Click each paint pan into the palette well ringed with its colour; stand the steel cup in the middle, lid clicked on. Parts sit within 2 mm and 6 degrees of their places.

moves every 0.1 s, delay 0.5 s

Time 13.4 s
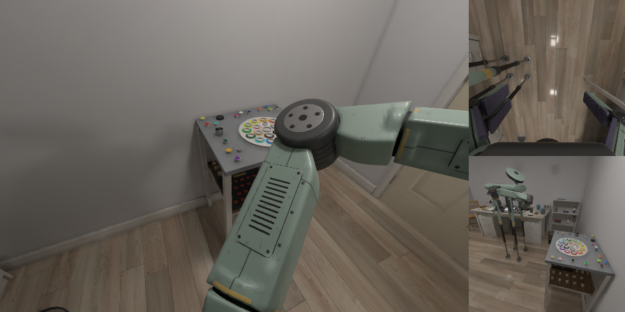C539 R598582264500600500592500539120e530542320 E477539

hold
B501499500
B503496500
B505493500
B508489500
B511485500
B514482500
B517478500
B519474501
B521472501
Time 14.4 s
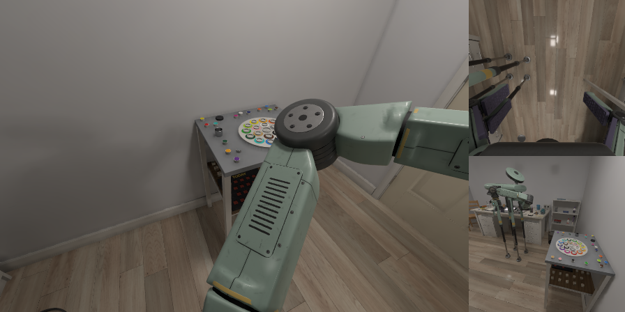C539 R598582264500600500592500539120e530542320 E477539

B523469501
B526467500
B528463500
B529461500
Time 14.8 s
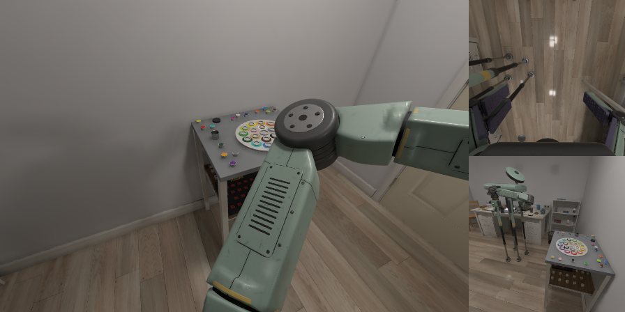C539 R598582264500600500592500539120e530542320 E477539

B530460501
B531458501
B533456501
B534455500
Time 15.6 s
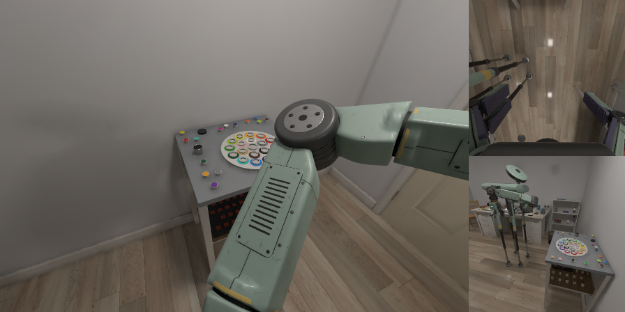C539 R598582264500600500592500539120e530542320 E477539

B535453501
B534455500
B533456500
B533456501
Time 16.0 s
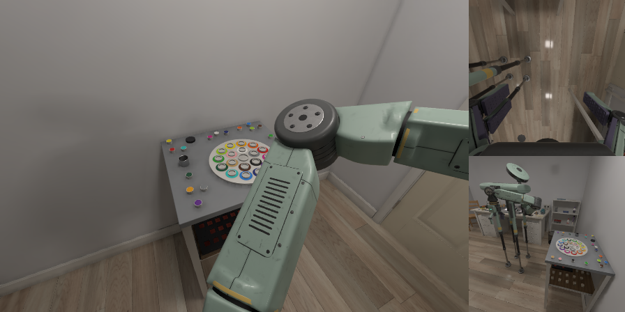C539 R598582264500600500592500539120e530542320 E477539

B532457501
B530460501
B529462500
B527465500
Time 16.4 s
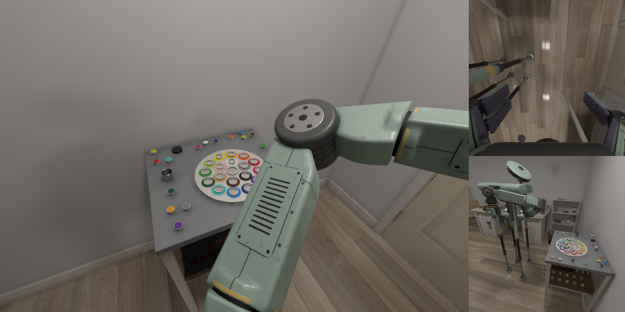C539 R598582264500600500592500539120e531542322 E477539

B525468500
B523470501
B520473501
B518475500
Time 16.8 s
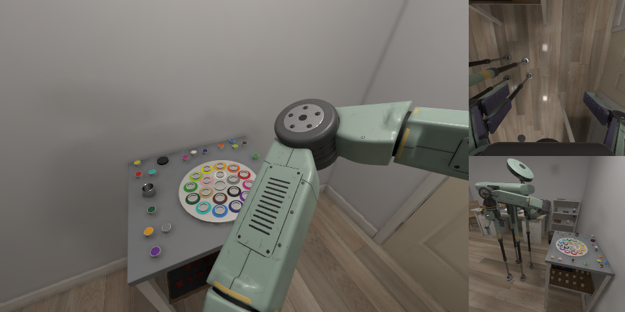C539 R598582264500600500592500539120e530542320 E477539

B516479500
B513483500
B510486500
B507490500
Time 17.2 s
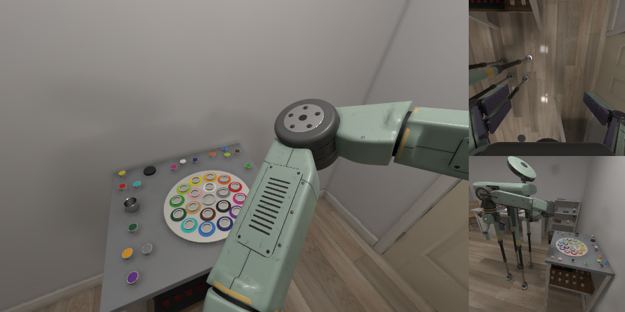C539 R598582264500600500592500539120e530542320 E477539

B505494500
hold
hold
hold
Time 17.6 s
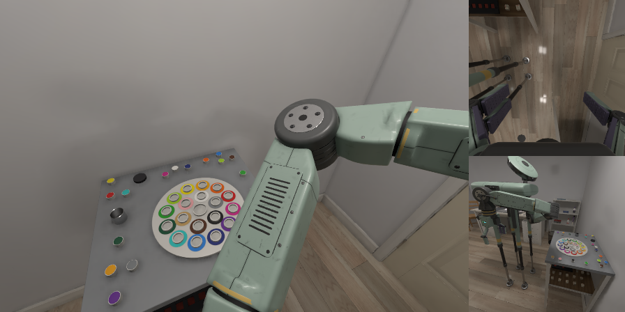C539 R598582264500600500592500539120e530542321 E477539

hold
hold
E502501
E519511
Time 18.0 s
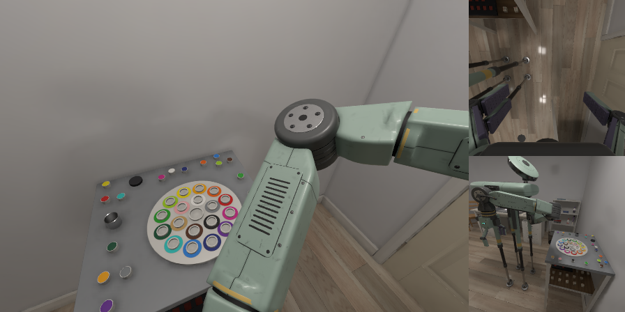C539 R598582264500600500592500539120e530542320 E477539

E546528
E575544
E587552
E577546
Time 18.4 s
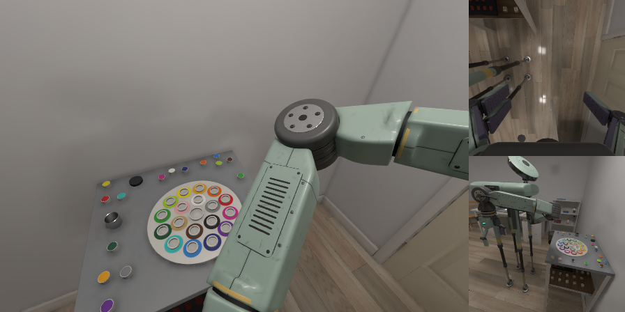C539 R598582264500600500592500539120e530542320 E477539

E550530
hold
hold
hold
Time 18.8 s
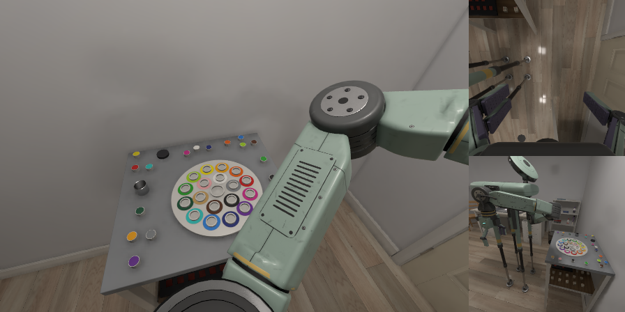C544 R602581251500600500597500525120e543540315 E485544

hold
hold
hold
R496504509500500500460
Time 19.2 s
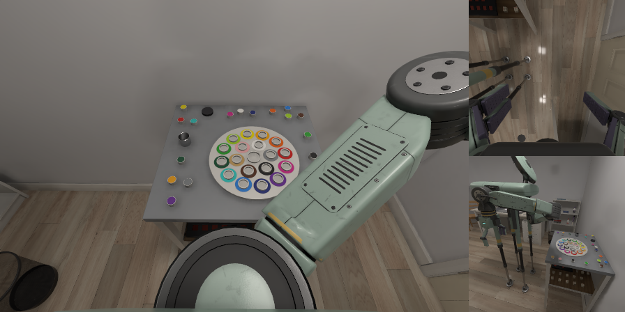C553 R604578225500600500600500499120e563538303 E501553

R492508519500500500460
R487512530500500500460
R484515537500500500460
R481518545500500500460
R479520549500500501460
R478520550500500501460
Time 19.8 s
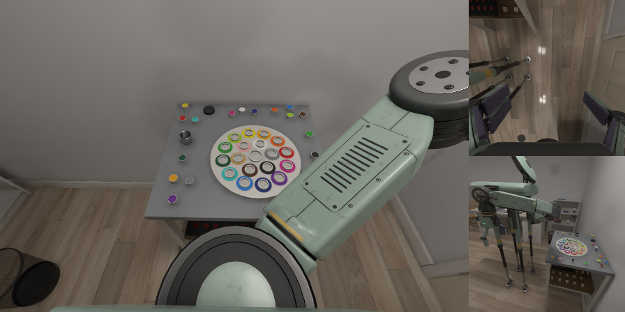C553 R604578225500600500600500498120e563538304 E501553

R479520550500500500460e450508531
R479520550501500500467e446506528
R478520550e449514524
R478520550e446512520
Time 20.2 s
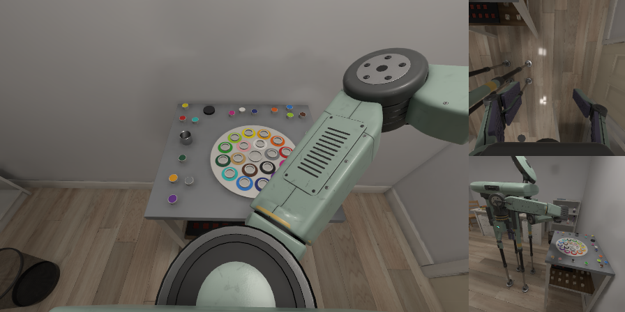C553 R597585241501600500600499498087e552543317 E501553

R478521551e441505515
R478520549e444508511
R479520550
R478520550500500501500
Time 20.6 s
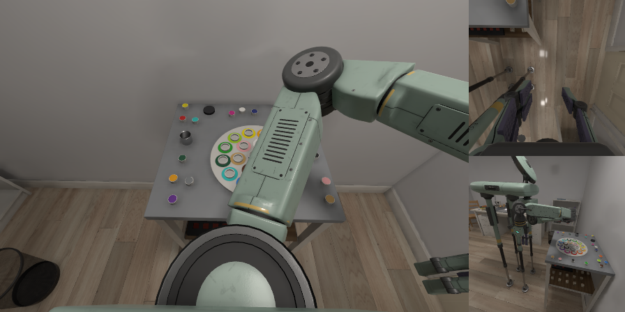C553 R588593262501600500600499498051e532549331 E501553

R479520549
R482517542
R485515535
R490512523
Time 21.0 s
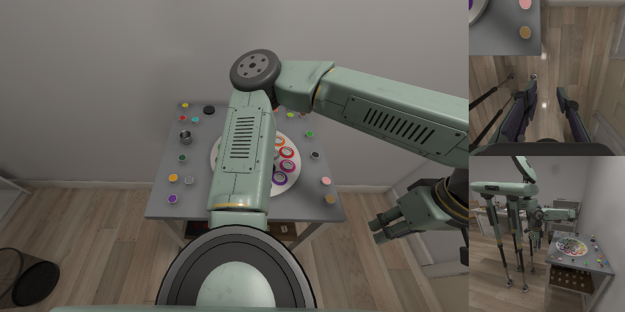C553 R580601280501600500600499498036e508554339 E501553

R495509512
R499506505
R500504501
hold
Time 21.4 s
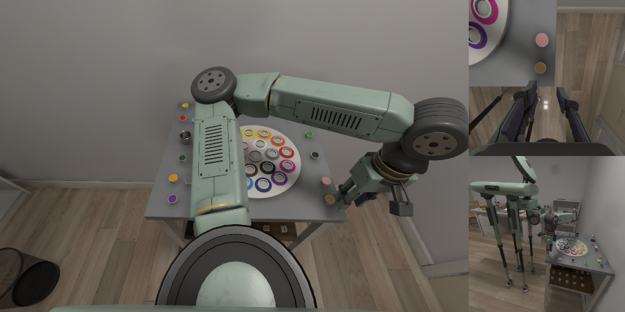C553 R570610303500600499600500498036e489563340 E501553

hold
R500500500
hold
hold
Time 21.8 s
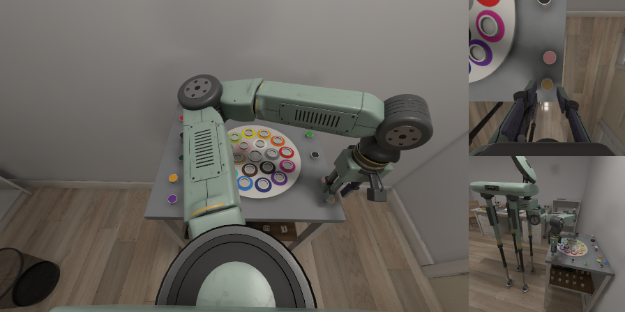C553 R567614310500600500600500498036e483566339 E501553

R500506500
R501512500
R500514500
R500513499
R500511500
R500511500500500500464
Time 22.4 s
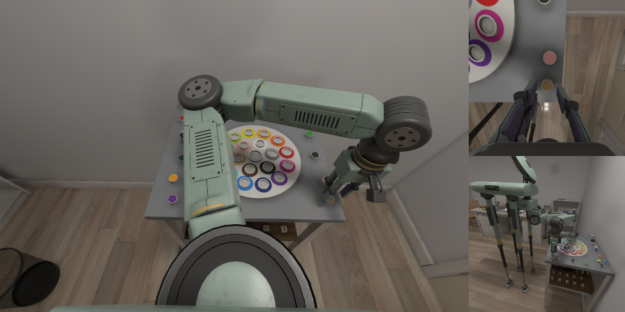C553 R567615310500600500600500498036e483566339 E501553

R500507500
R500503500
hold
hold
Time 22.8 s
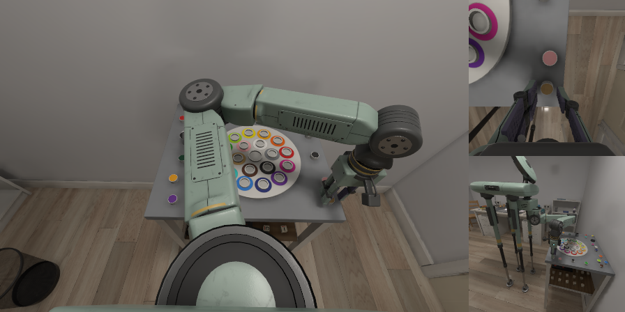C553 R567620309500600500600500498036e483569340 E501553

hold
hold
R499491500
R497481502
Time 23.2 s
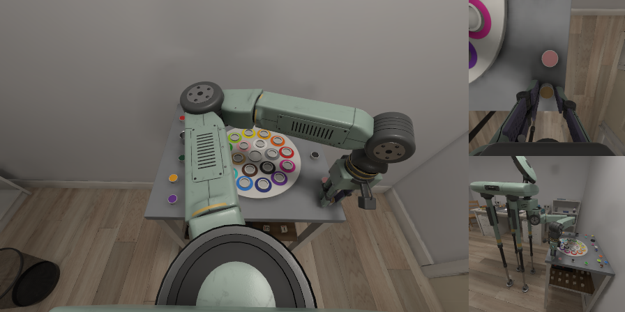C553 R567623309500600500600500498026e483570340 E501553

R486477508
R474479515e465485491
R461487522e451485484
R454494525e444493479
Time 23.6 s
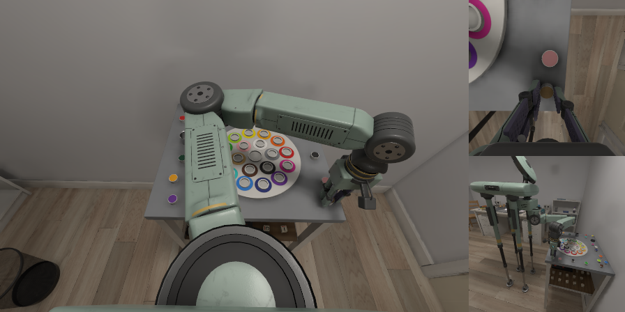C553 R567623309500600500600500498024e483570340 E501553

R452499526
R452500527
R451500527e451498469
R450500527e452489464
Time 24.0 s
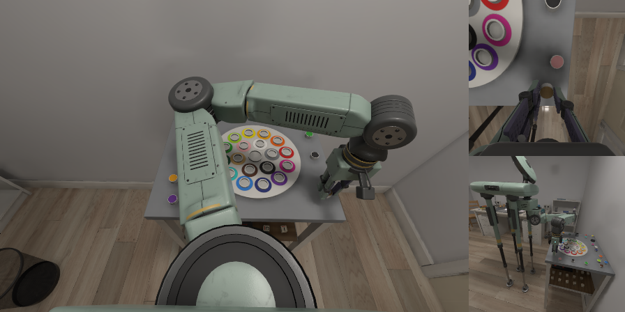C553 R562615313500600500600500498024e475566338 E501553

R450500527
R451500527
R452500527
R452500527e473497468
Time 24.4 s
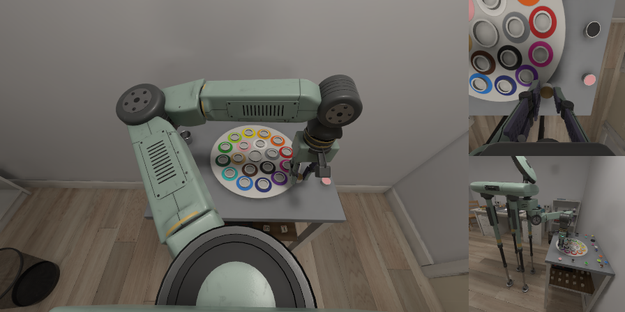C553 R542613323500600500600500498024e453566328 E501553

R459501523e479487471
R467502518e485491478
R481503511e491499488
R493505505
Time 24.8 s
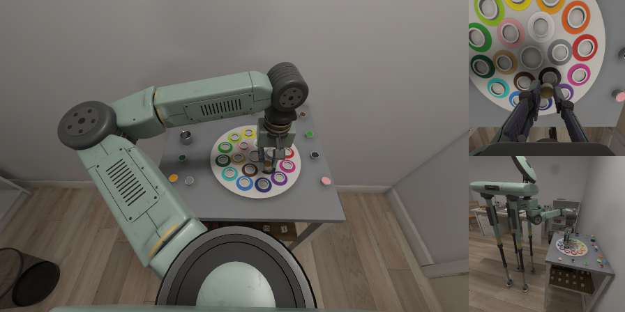C553 R521613335500600500600500498024e434565313 E501553

R499505501
hold
hold
hold
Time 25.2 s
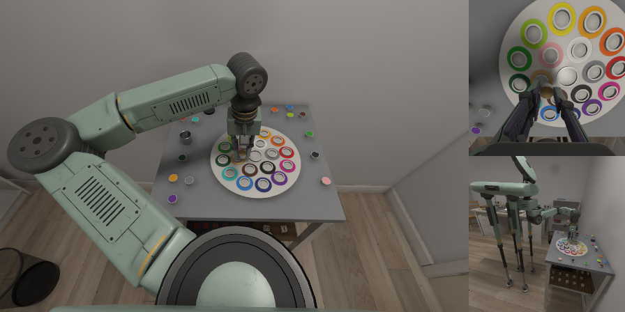C553 R504613344500600500600500498024e425563301 E501553

hold
R501506500
R502511500
R501512500
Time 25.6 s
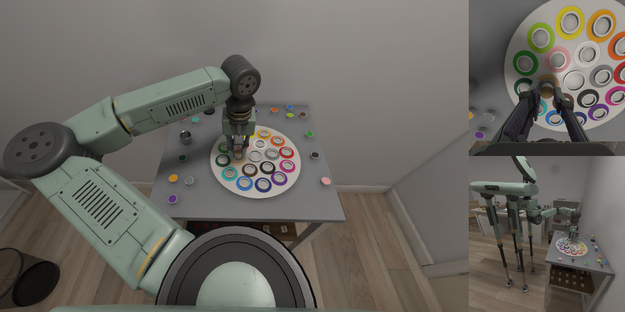C553 R502615346500600500600500498024e424564301 E501553

R500511500
R500514500
R500518500
R500520500
R500518500
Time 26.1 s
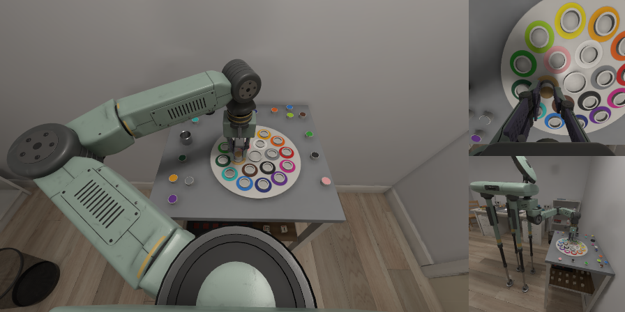C553 R502618346500600500600500498024e424565301 E501553

R500511500
R500504500
R500501500499500500500
R500499500
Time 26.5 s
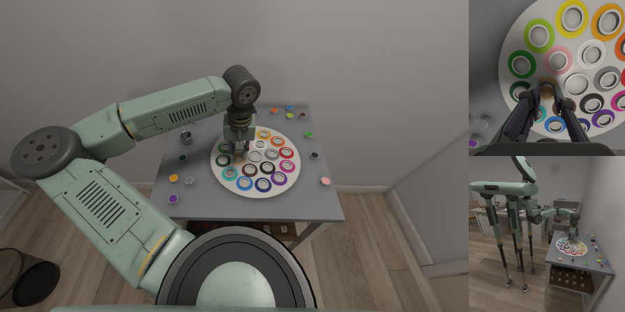C553 R502620346500600501600500498024e424567302 E501553

R500498500
hold
hold
R500498500500500500512
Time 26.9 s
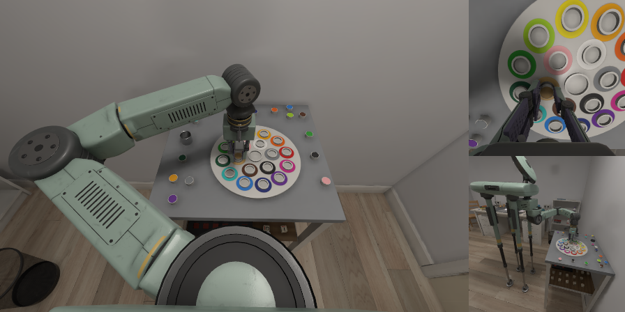C553 R502620346500600500600500498024e424566301 E501553

hold
hold
hold
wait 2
R500496499
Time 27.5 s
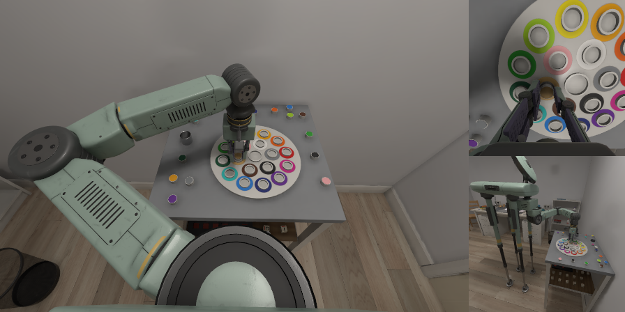C553 R502620346500600501600500498025e424566300 E501553

R499488499
R490485495
R477488487
R465494480
R457498476
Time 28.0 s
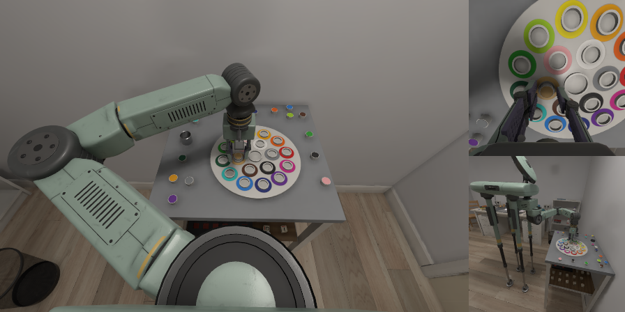C553 R502619346500600500600500498036e424566301 E501553

R455500475499500500500
R454500474e482498443
R458501476e487490444
R461501478e491494448
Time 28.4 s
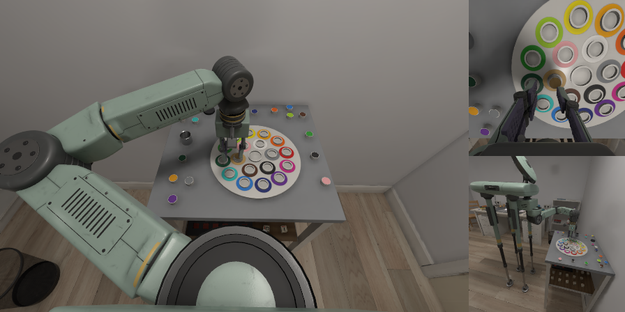C553 R496614342500600501600500498036e421564296 E501553

R468503483
R478506488
R487507493
R495506497
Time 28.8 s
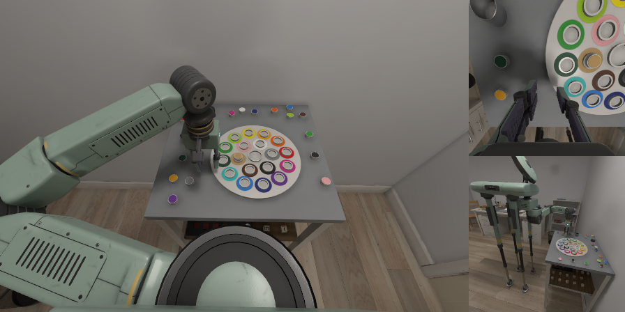C553 R480614333501600500600500498036e412566273 E501553

hold
hold
R500500500
hold
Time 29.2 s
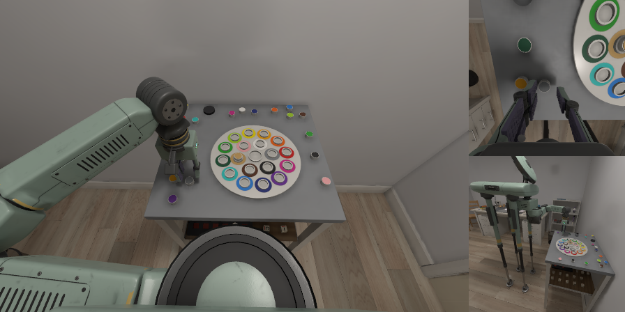C553 R466616325500600500600500498036e409566256 E501553

hold
R500507501
R500514501
R501516501
R501512500
R500507500
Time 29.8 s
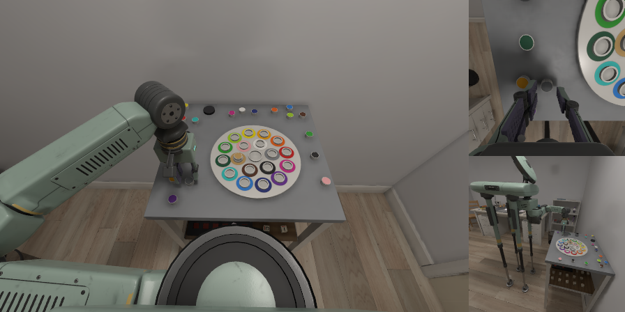C553 R465617325500600500600500498036e409567254 E501553

hold
hold
R500500500500500500464
hold
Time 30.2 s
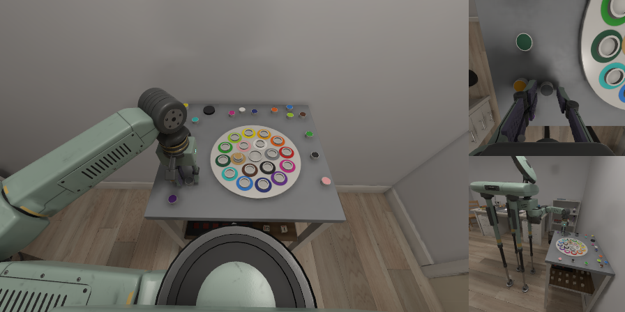C553 R465620325500600500600500498036e409569254 E501553

hold
hold
hold
hold
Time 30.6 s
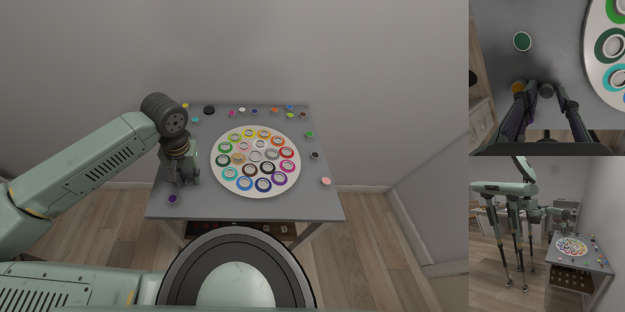C553 R465623325500600500600500498036e409570254 E501553

hold
hold
hold
hold
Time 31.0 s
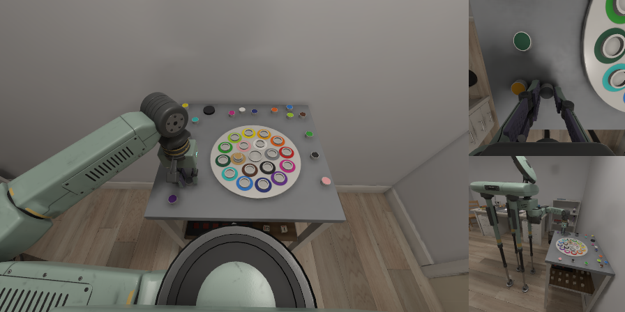C553 R465623325500600500600500498025e409570254 E501553

R501491500
R503482501
R513477505
R525478510
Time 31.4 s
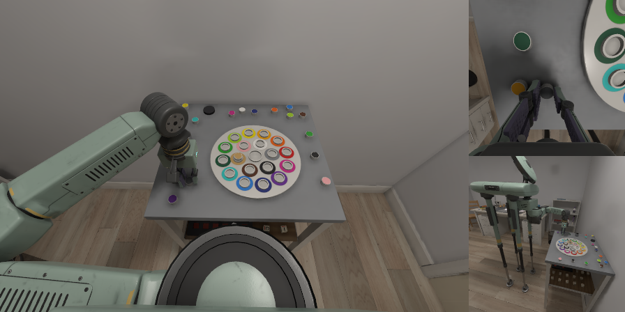C553 R465623325500600500600500498024e409570254 E501553

R538486515
R547494518
R551499519
R550500520
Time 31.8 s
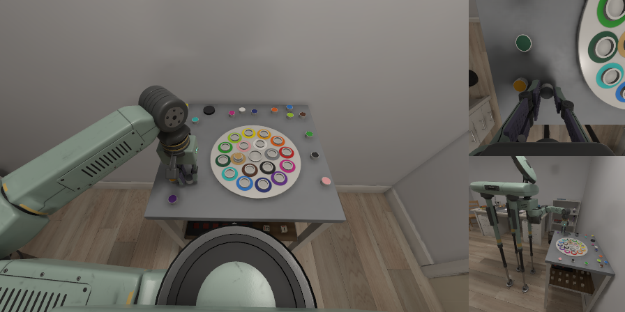C553 R466618325500600500600500498024e409568255 E501553

R550500520
R550500520
R550500519
R550500519
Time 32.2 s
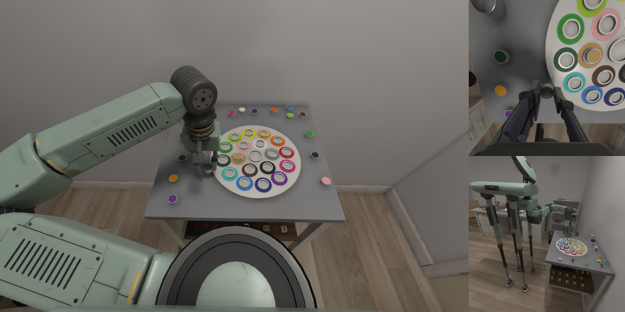C553 R483613332500600499600500498024e412561272 E501553

R551500520
R549501519
R543501516
R533502513
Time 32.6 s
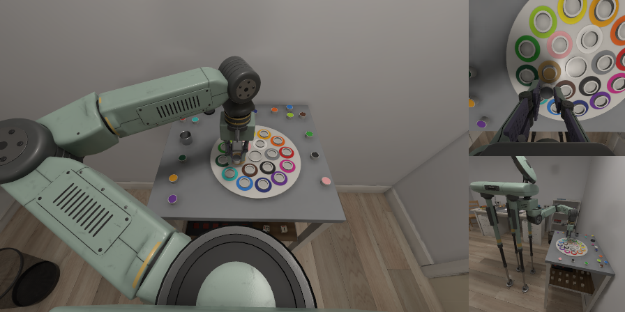C553 R503613340499600499600501498024e422557295 E501553

R518504508
R507505503
R500504500
R499502500
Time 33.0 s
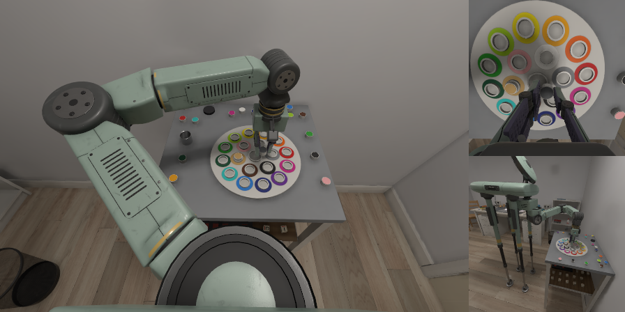C553 R522613347500600499600500498024e438555314 E501553

hold
hold
hold
R500505500
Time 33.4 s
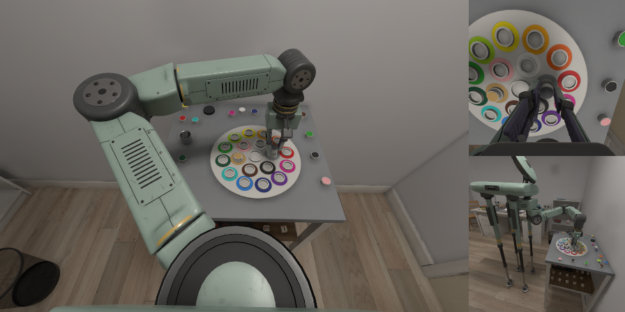C553 R531615350500600500600500498024e446555321 E501553

R500510500
R500511500
R500511500
R500514499
R500518500
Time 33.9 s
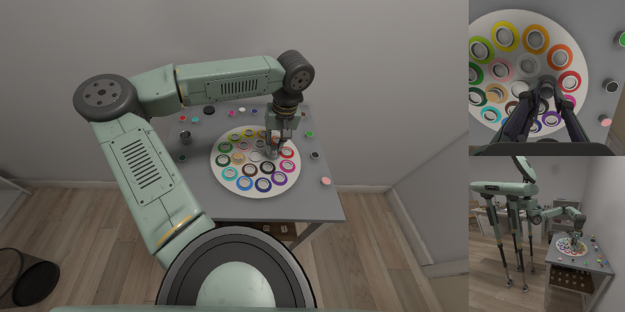C553 R531615350500600500600500498024e445555321 E501553

R500518500
R500517500
R500510500
R500503500
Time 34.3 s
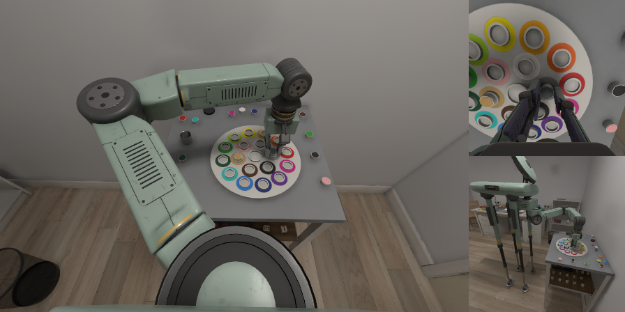C553 R531620350500600500600500498024e445557322 E501553

R500500500
R500498500
hold
hold
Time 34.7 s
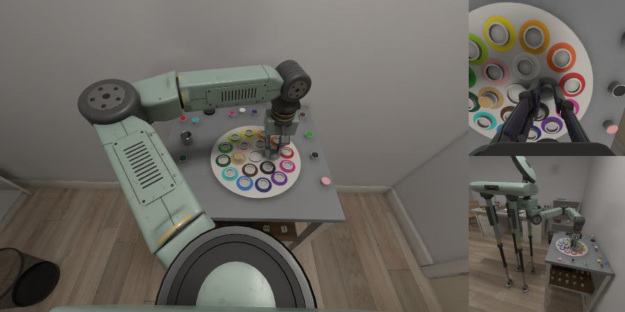C553 R531620351500600501600500498024e445558322 E501553

R500498500500500500512
hold
R500498500
hold
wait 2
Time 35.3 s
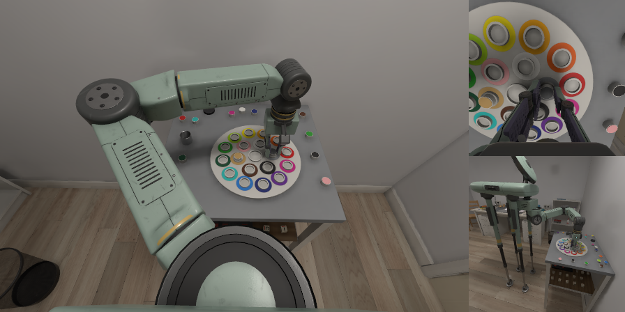C553 R531620350500600500600500498024e445557321 E501553

R501496500
R503487500
R514484500
R530489499
R545496498
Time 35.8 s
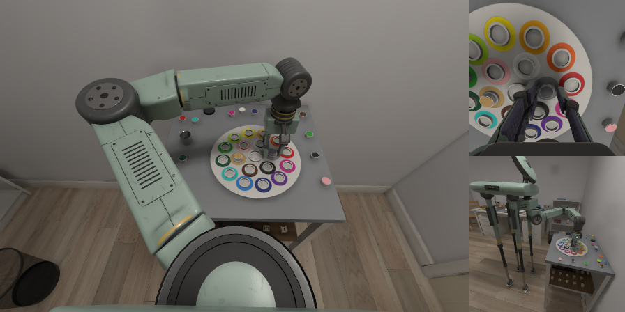C553 R531619350500600500600500498036e445557321 E501553

R552499497
R553500497
R549501498
R538503499
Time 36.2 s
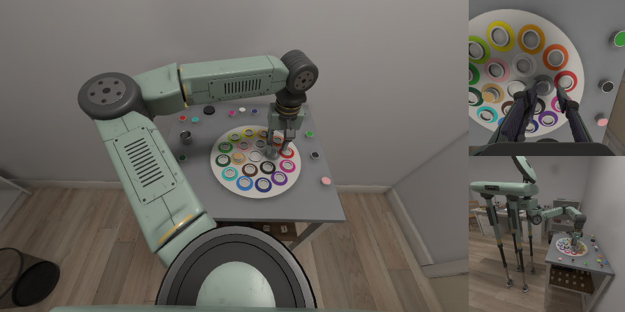C553 R535615350501600500600499498036e447555322 E501553

R529505499
R517507499
R507506499
R501504500
